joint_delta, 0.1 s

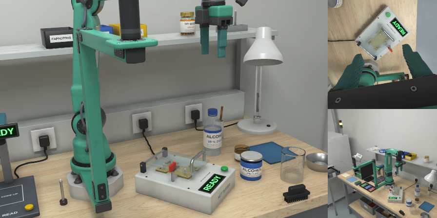R joints 25 0 82 98 -30, 328 -156 415, 0 0 -100, 8 -100 0, 66. Camera -176 -1009 560, 36 88 -30, 92 -39 -4

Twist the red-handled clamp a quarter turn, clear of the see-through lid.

R549417679403371486
